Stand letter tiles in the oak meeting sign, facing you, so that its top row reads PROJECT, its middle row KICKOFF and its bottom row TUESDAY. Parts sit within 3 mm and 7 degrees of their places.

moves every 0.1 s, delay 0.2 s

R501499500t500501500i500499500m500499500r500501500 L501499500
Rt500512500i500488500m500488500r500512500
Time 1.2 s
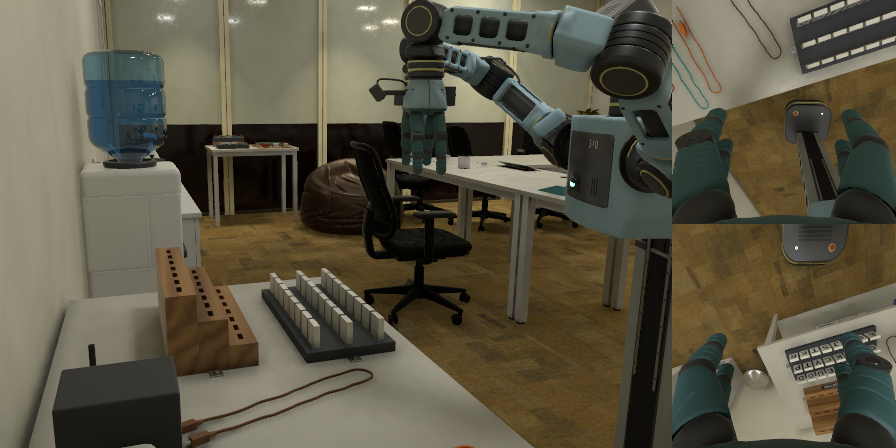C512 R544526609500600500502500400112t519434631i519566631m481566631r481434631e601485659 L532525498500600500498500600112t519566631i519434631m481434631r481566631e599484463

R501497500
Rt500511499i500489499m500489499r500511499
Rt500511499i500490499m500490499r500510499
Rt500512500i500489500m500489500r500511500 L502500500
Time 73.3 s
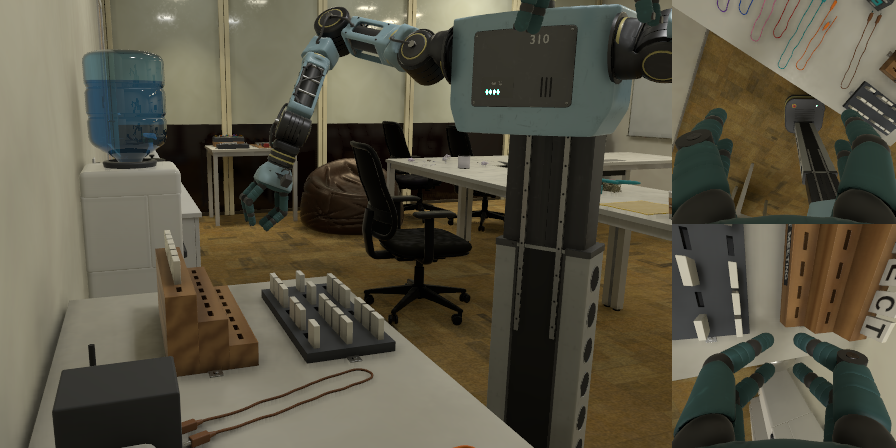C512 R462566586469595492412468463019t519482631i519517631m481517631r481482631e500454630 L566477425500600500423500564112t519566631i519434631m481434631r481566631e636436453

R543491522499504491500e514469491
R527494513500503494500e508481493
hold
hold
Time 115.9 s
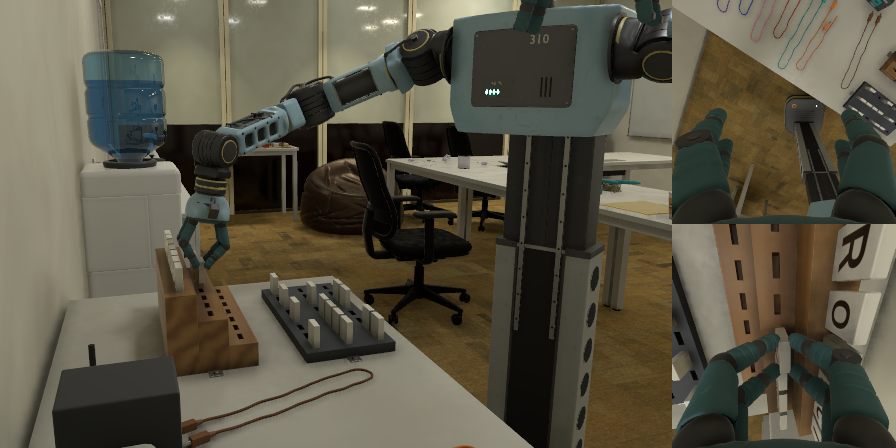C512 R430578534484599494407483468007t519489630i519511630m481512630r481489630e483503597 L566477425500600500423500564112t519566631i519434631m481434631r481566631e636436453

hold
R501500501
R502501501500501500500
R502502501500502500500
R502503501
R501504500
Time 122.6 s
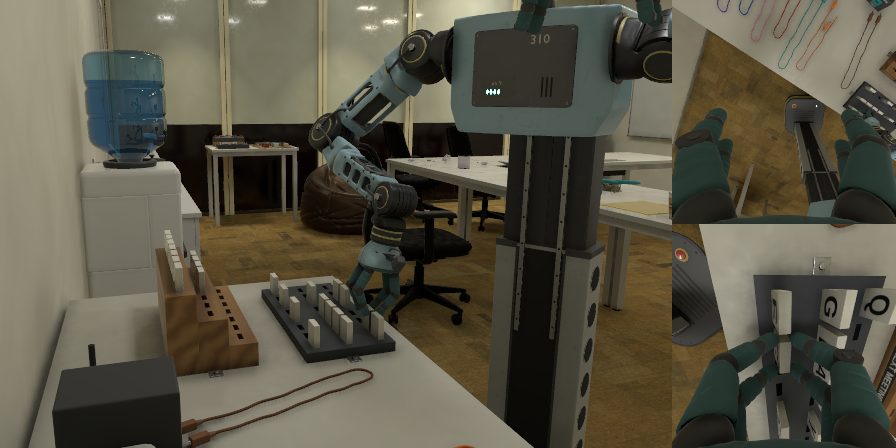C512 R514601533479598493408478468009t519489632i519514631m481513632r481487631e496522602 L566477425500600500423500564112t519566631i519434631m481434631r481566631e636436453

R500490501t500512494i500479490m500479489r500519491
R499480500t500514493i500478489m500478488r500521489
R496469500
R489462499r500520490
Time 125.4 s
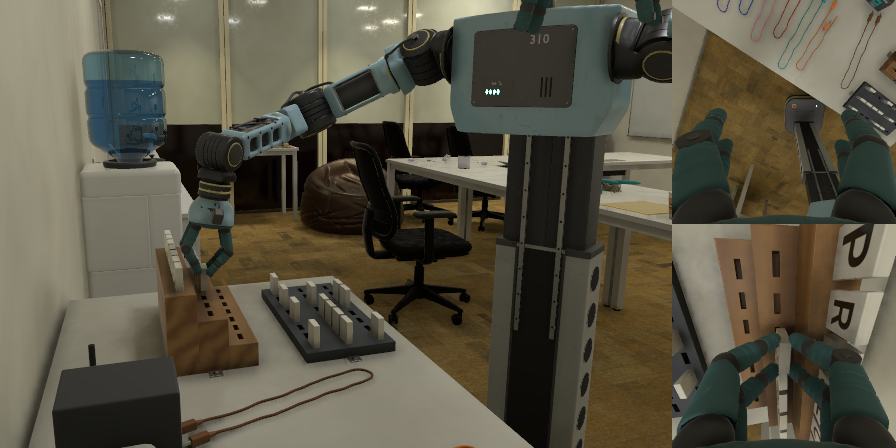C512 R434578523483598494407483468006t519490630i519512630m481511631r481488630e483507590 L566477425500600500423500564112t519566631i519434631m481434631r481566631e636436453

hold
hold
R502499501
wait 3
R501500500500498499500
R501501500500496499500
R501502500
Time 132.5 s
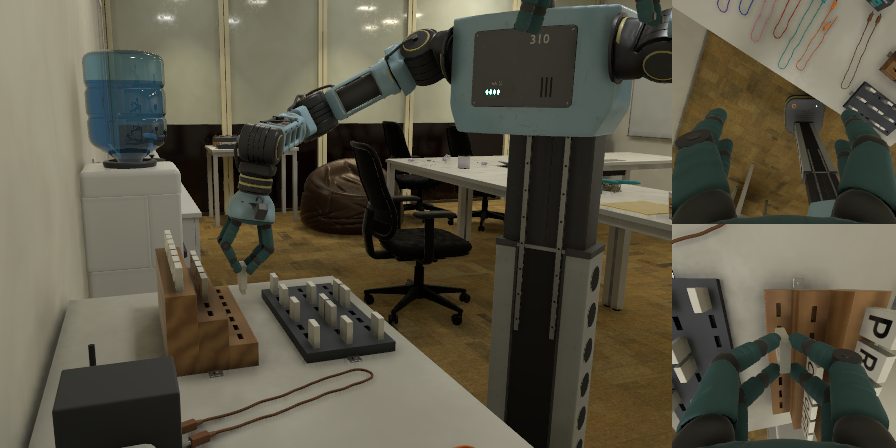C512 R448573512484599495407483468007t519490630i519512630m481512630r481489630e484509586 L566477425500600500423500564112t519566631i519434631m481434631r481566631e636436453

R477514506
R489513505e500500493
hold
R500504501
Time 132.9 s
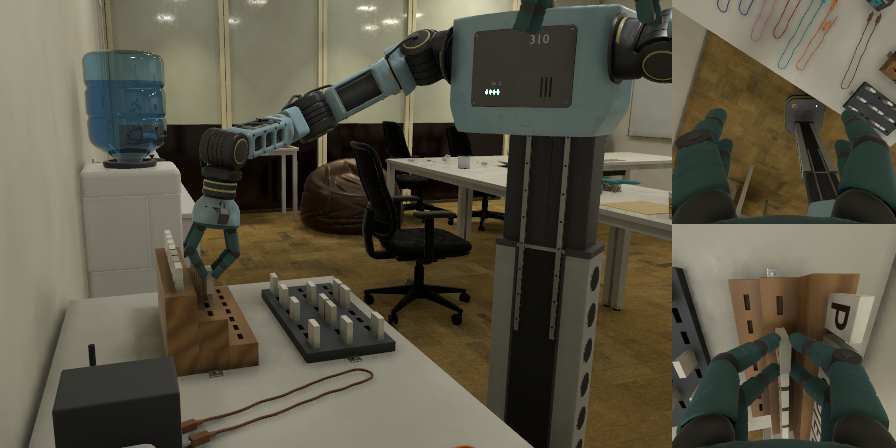C512 R438577513485599495407484468007t519490630i519512630m481512630r481489630e484509582 L566477425500600500423500564112t519566631i519434631m481434631r481566631e636436453

hold
hold
hold
R502501501499499501500
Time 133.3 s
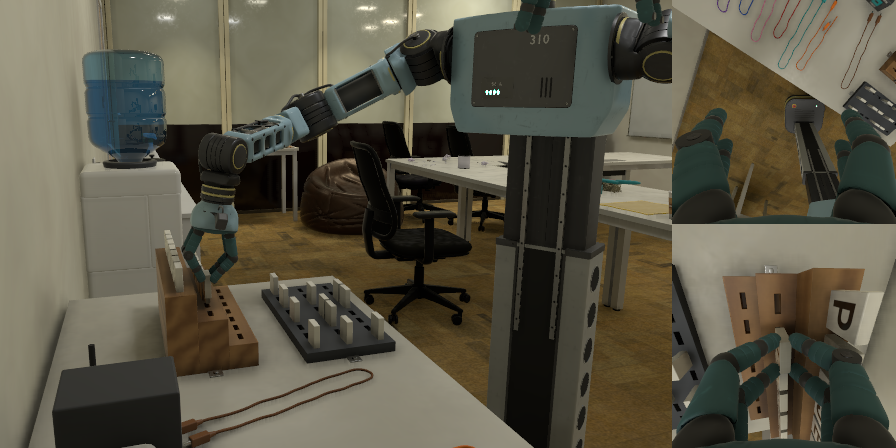C512 R438578513484599495407483468007t519490630i519512630m481512630r481489630e483509581 L566477425500600500423500564112t519566631i519434631m481434631r481566631e636436453

R502502502499499502500
R502503502
R502503501
R501505501
R501506500
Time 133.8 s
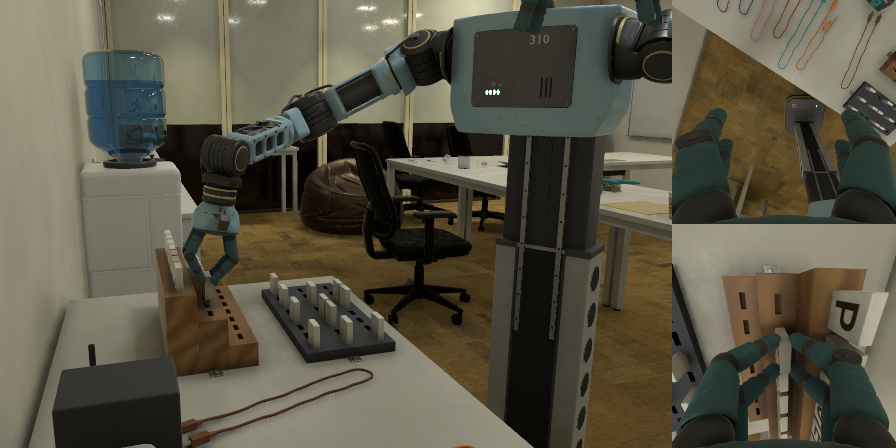C512 R438579513483598494407481467007t519490630i519512630m481512630r481489630e484509582 L566477425500600500423500564112t519566631i519434631m481434631r481566631e636436453

R501507501
R501508501500500501500
hold
hold
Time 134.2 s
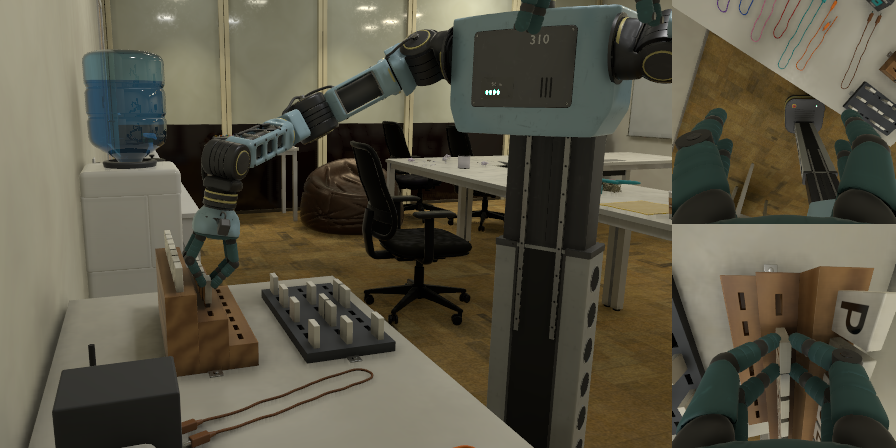C512 R438582513482598494407481467006t519490630i519512630m481512630r481489630e484510582 L566477425500600500423500564112t519566631i519434631m481434631r481566631e636436453

hold
hold
R502500501t500509496i500484493m500484492r500515493
Rt500503499i500494498m500494498r500505498
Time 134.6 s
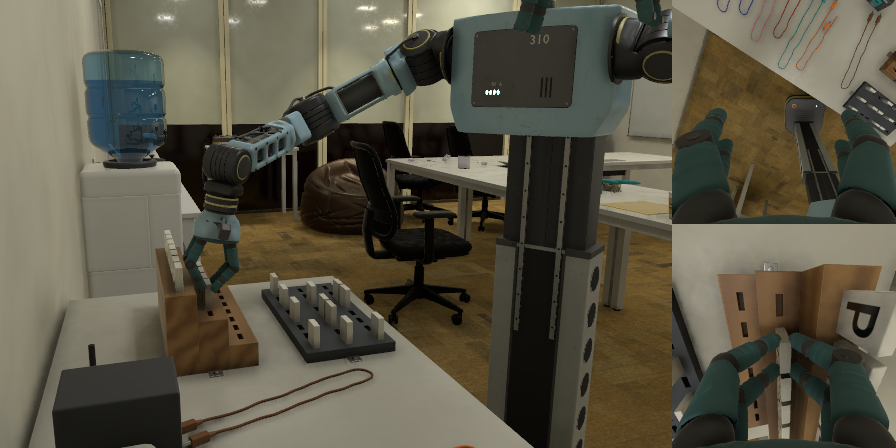C512 R438582513482598494408481467006t519490630i519512630m481512630r481489630e484510582 L566477425500600500423500564112t519566631i519434631m481434631r481566631e636436453

R503499501t500499500i500501500m500501500r500499500
R503496501t500497500i500503500m500503500r500497500
R502488501t500497500i500504500m500504500r500497500
R502480501
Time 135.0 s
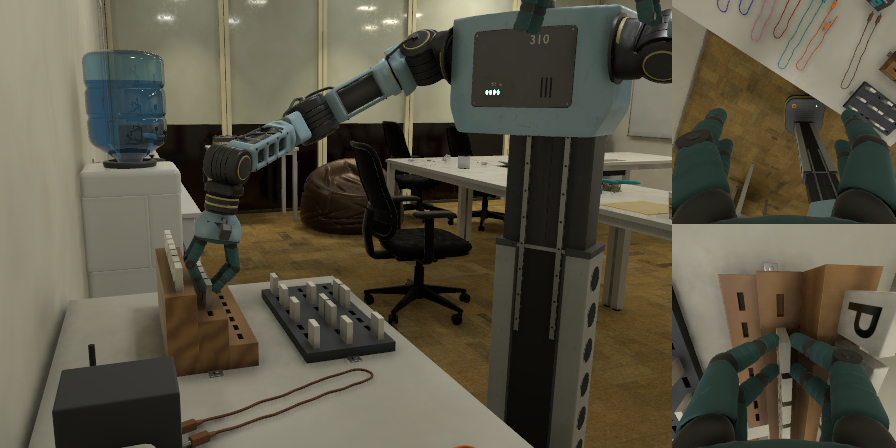C512 R438582513482598494408481467011t519487631i519514631m481514631r481487631e484510582 L566477425500600500423500564112t519566631i519434631m481434631r481566631e636436453

R506475504t500498500i500501500r500498500
R513476509t500498500i500501500m500502500r500498500
R526483517t500498500r500498500
R537492526500500500500t500498500r500498500
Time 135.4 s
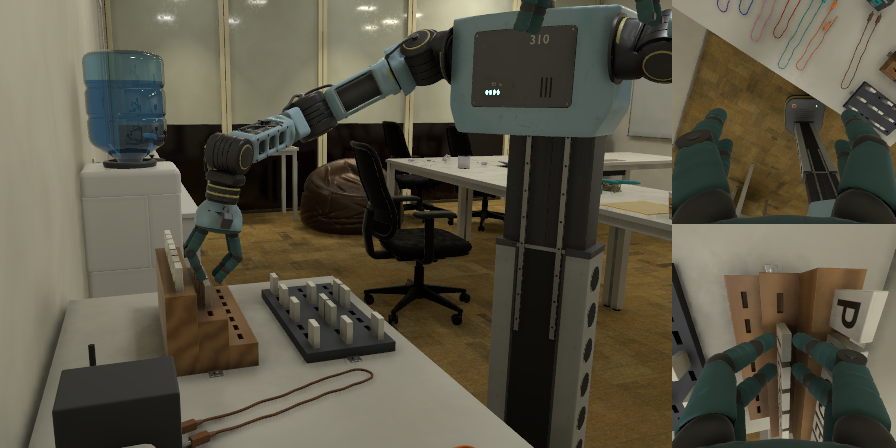C512 R440575514481598494408480467016t519484630i519517630m481517631r481484631e483508586 L566477425500600500423500564112t519566631i519434631m481434631r481566631e636436453

R548502534i500501500
R555510539500500501500
R559517541
R561522542
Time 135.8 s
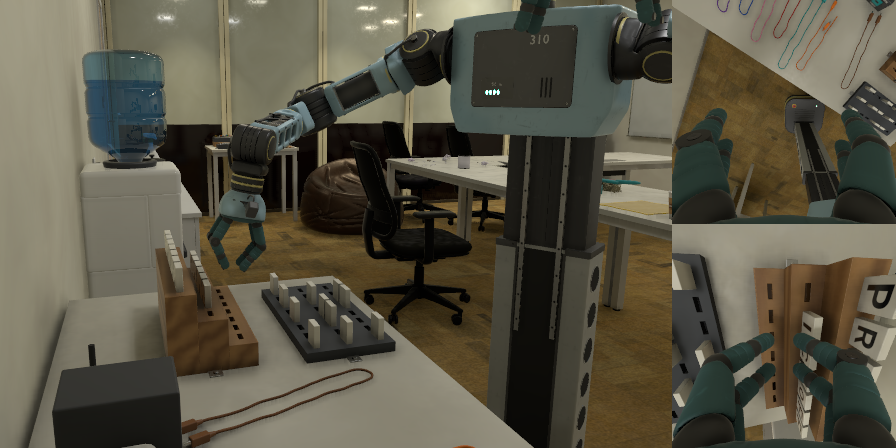C512 R453575523480598493408479467019t519483630i519517631m481518631r481482631e484506599 L566477425500600500423500564112t519566631i519434631m481434631r481566631e636436453

R561525541500501500500
R560527541
R558529540499501500500
R556529538
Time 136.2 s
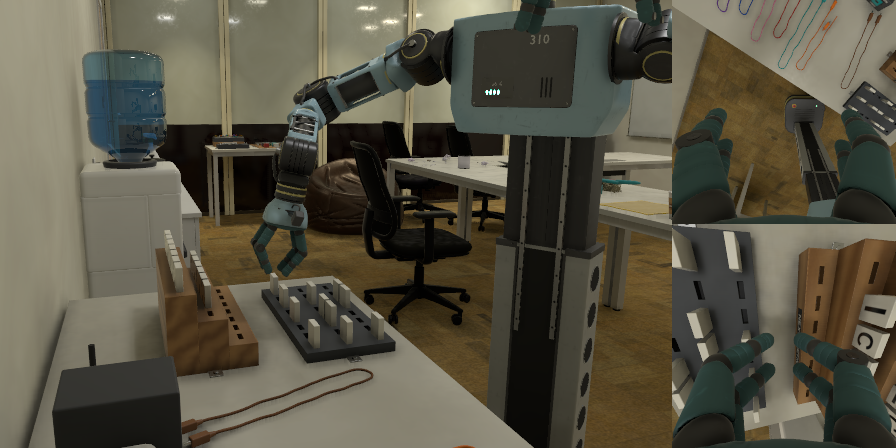C512 R472583536479597493408478468019t519483630i519518631m481518631r481482631e487501611 L566477425500600500423500564112t519566631i519434631m481434631r481566631e636436453

R549527533
R540524527500500500500
R526519518
R515514510
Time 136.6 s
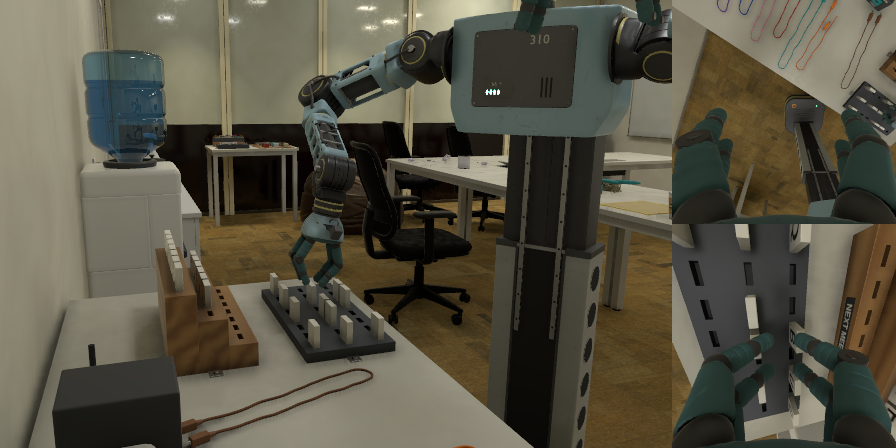C512 R487591547478597493408477468019t519482630i519518631m481518631r481482631e489500617 L566477425500600500423500564112t519566631i519434631m481434631r481566631e636436453

R506509503
R502504501
hold
hold
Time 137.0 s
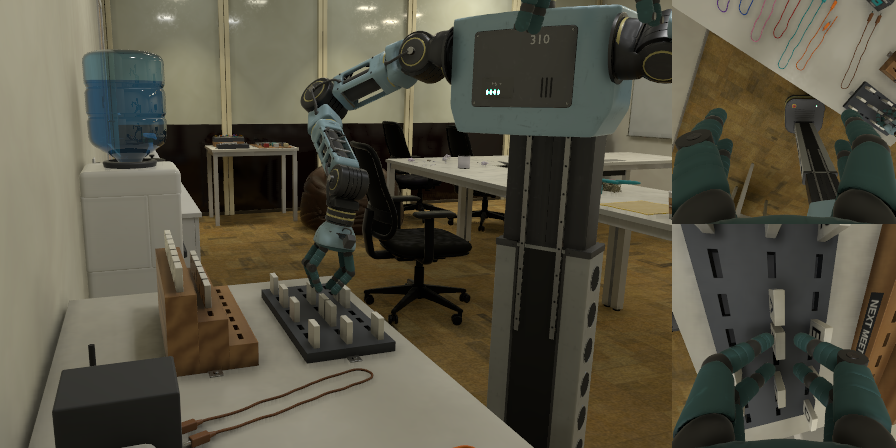C512 R491595549478597493408477468019t519482630i519518631m481518631r481482631e490502617 L566477425500600500423500564112t519566631i519434631m481434631r481566631e636436453

R501505501e499502496
R501511501
R501515500
R501515501t500504500i500496500m500496500r500504500
R501511500
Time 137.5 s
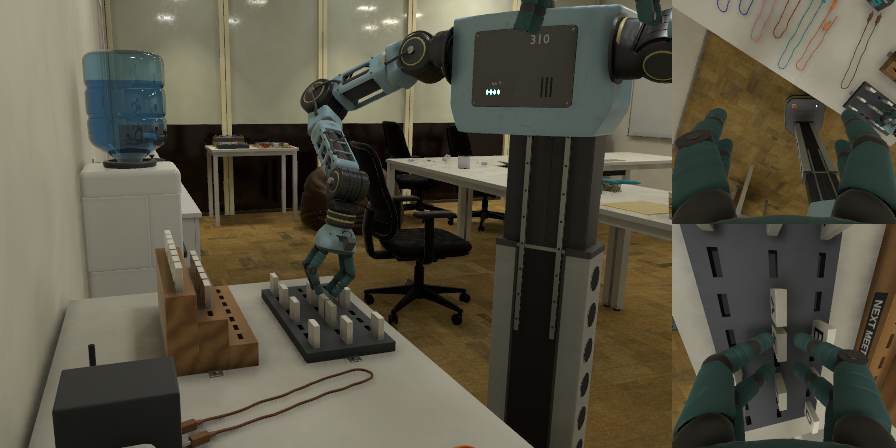C512 R491597549478597493408477468019t519482630i519518631m481518631r481482631e490503616 L566477425500600500423500564112t519566631i519434631m481434631r481566631e636436453

R500507501m500496500r500504500
R501504501t500504500i500496500m500496500r500504500
Rm500496500r500504500
R501501500t500499500i500500501m500499500r500501500
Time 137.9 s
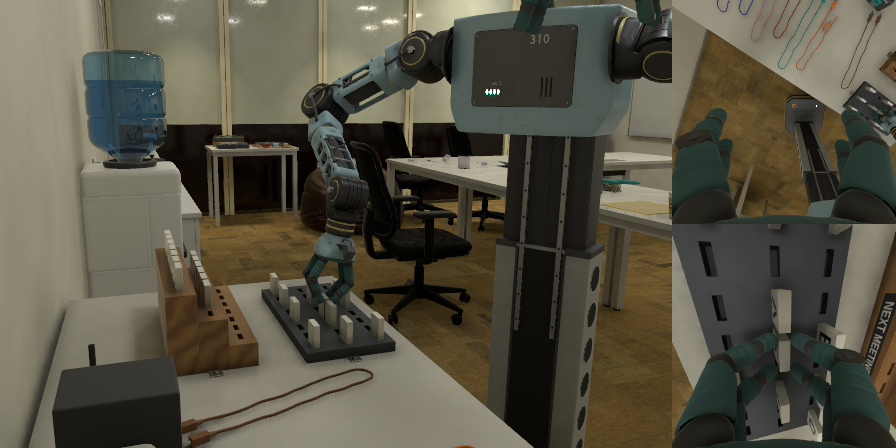C512 R491601549479597493408477468012t519486631i519514631m481514631r481486631e491505616 L566477425500600500423500564112t519566631i519434631m481434631r481566631e636436453

R501498500t500504498i500492496m500491496r500508496
R500490500t500509496i500483492m500483492r500516493
R500480500t500513494i500478489m500478489r500521490
R496469499i500481491r500520490
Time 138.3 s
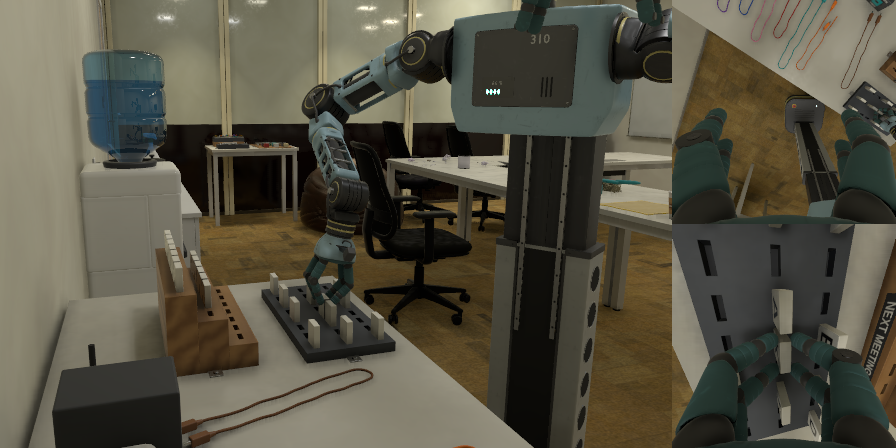C512 R491601549479597493408477468009t519488630i519513630m481512631r481488630e491505616 L566477425500600500423500564112t519566631i519434631m481434631r481566631e636436453

R491463497m500480490
R482459488
R473458478500500499500
R466459466
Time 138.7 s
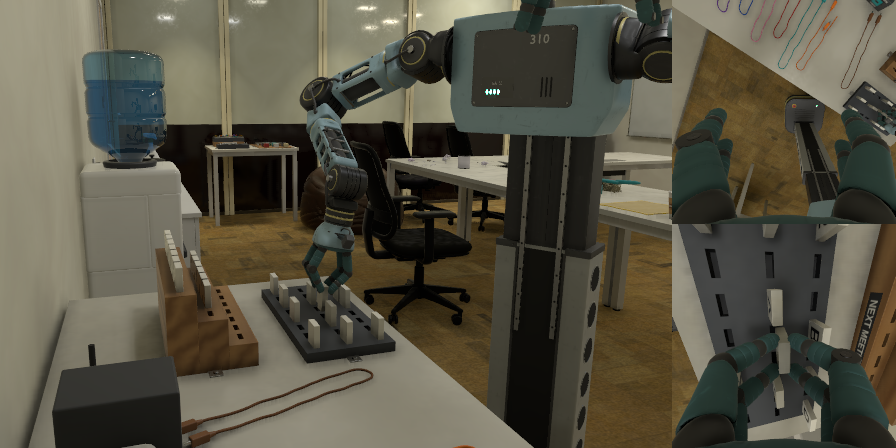C512 R488590548478597493408477468007t519488630i519511630m481511630r481488630e489498617 L566477425500600500423500564112t519566631i519434631m481434631r481566631e636436453

R461461457501500498500
R460465450
R459469446
R458474444500500499500e491522453
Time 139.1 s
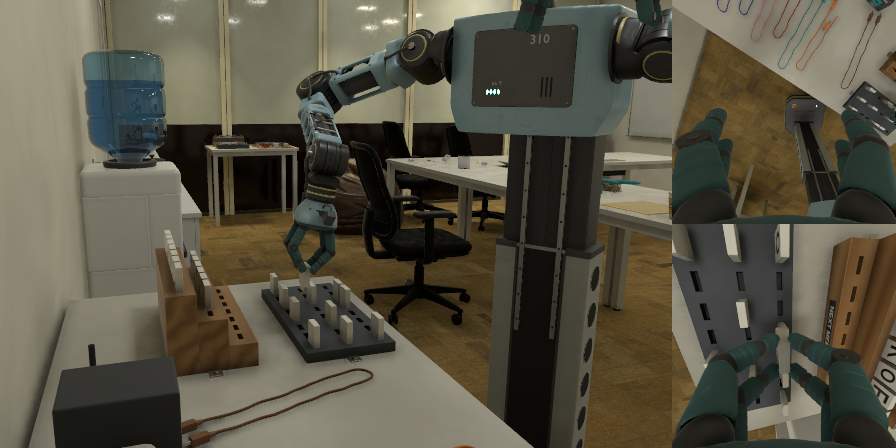C512 R478579538480598493408479468007t519488630i519511630m481511630r481488630e486500612 L566477425500600500423500564112t519566631i519434631m481434631r481566631e636436453

R457478444500500499500
R455483444500500499500
R454489446
R454498452500500499500
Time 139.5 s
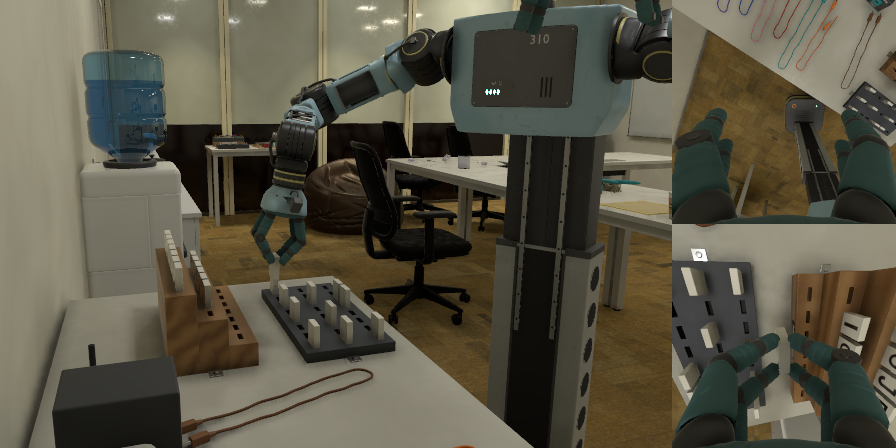C512 R464571520482598494407481468007t519488630i519511630m481511630r481488630e484507596 L566477425500600500423500564112t519566631i519434631m481434631r481566631e636436453

R455507461
R460516473
R467522484
R478521493
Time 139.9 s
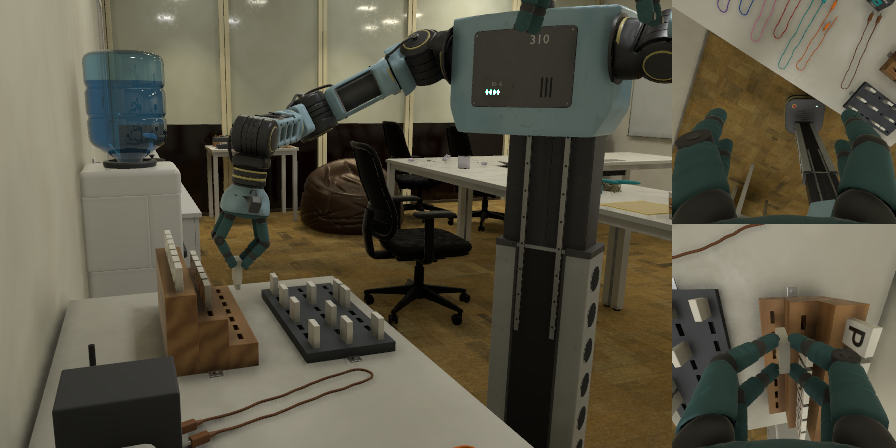C512 R449571505485599495407484468007t519489630i519511630m481511630r481488630e484509578 L566477425500600500423500564112t519566631i519434631m481434631r481566631e636436453

R488517499
R495510502
hold
R501502502
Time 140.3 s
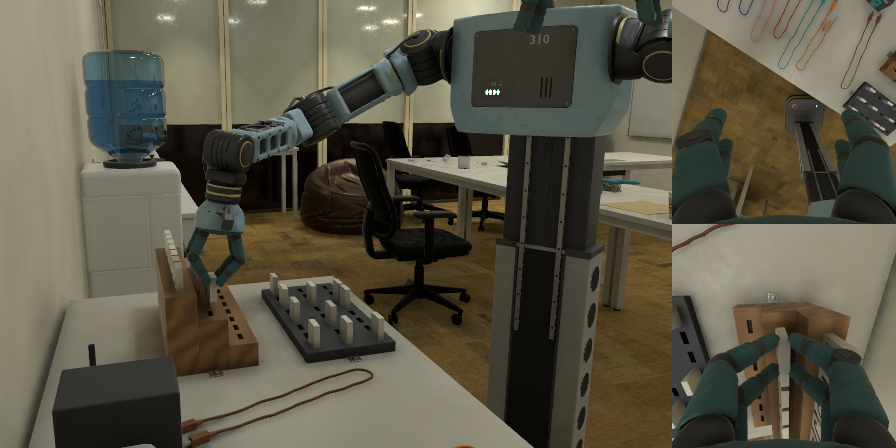C512 R442577502484599495407483468007t519489630i519511630m481511630r481488630e485511572 L566477425500600500423500564112t519566631i519434631m481434631r481566631e636436453

hold
R501500501
hold
R500500501501500500500
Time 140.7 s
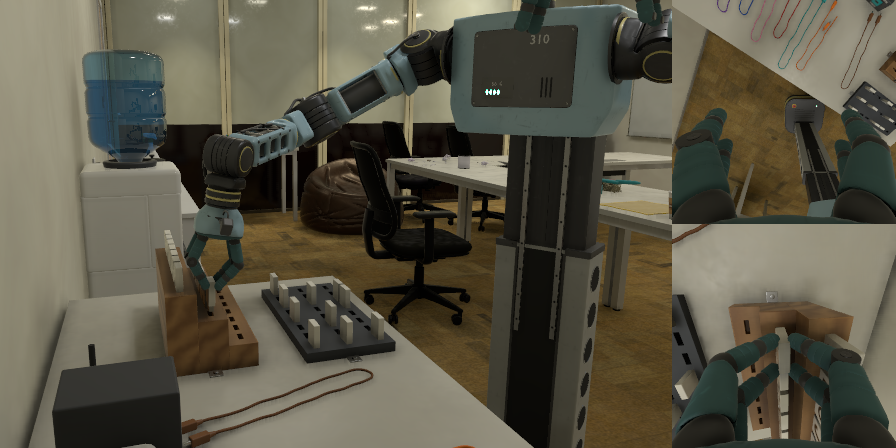C512 R441578502483598494407482468007t519489630i519511630m481511630r481488630e486511572 L566477425500600500423500564112t519566631i519434631m481434631r481566631e636436453

R501501501501500499500
R501503501
R501503501501500499500
R501504501
R501505501
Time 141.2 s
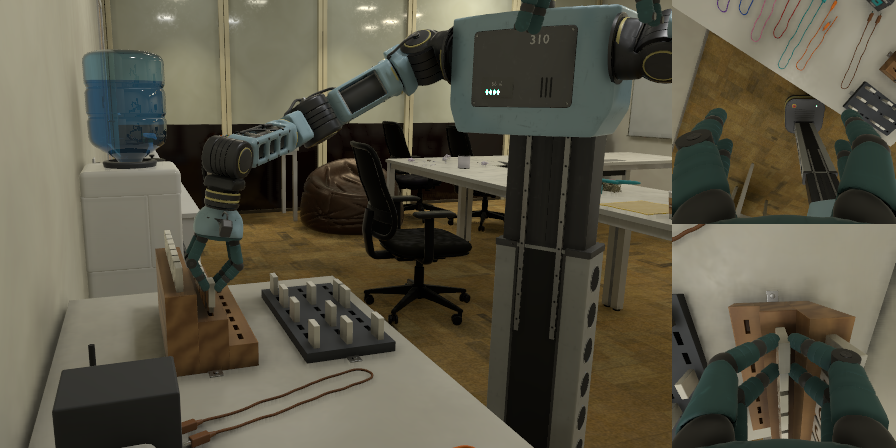C512 R441579502484599495407484468007t519489630i519511630m481511630r481488630e486511571 L566477425500600500423500564112t519566631i519434631m481434631r481566631e636436453

R501507500
R501508500
R501507501
R501504501
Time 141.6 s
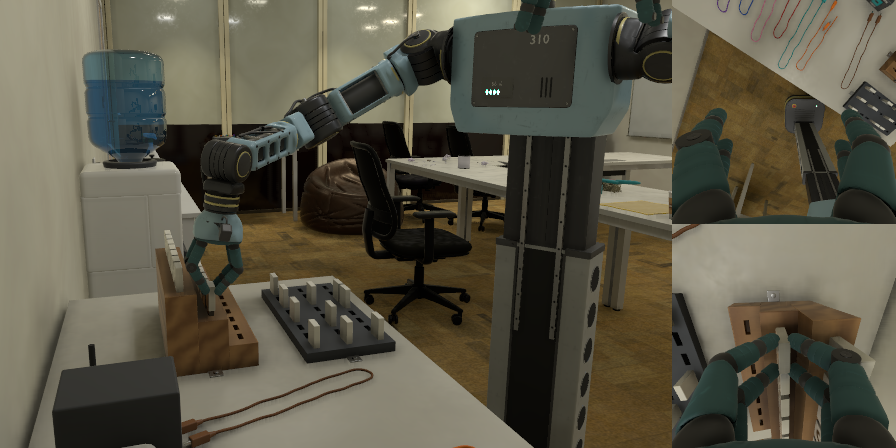C512 R441581502485599496407484468007t519488630i519511630m481511630r481488630e486512570 L566477425500600500423500564112t519566631i519434631m481434631r481566631e636436453

hold
hold
hold
Rt500506498i500491496m500490496r500511496
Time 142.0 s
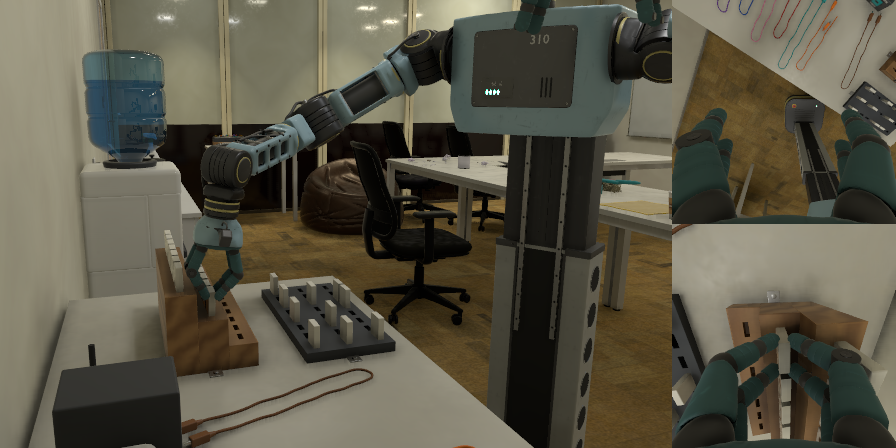C512 R441583502485599496407484468007t519488630i519511630m481511630r481488630e487512570 L566477425500600500423500564112t519566631i519434631m481434631r481566631e636436453

R502500501t500499500i500501500m500501500r500500499
R502499501t500498500i500502500m500502500r500498500
R502497502t500497500i500503500m500503500r500497500
R502488502
R502480502
R505475506t500499500i500502500m500502500r500498500
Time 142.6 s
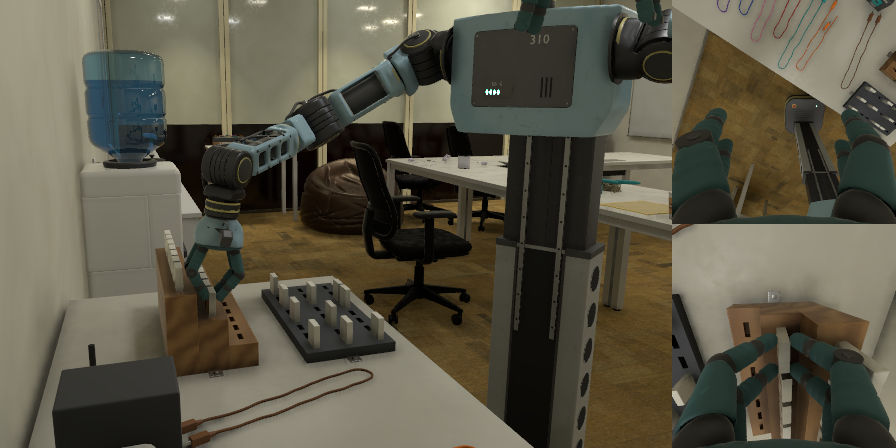C512 R442582502485599496407484468013t519485630i519514630m481514630r481485631e486512570 L566477425500600500423500564112t519566631i519434631m481434631r481566631e636436453

R509477512t500498500m500503500r500498500
R514482523t500498501i500502501e493493532
R520488532500500500500t500498501i500502501r500498501
R525495542499500501500
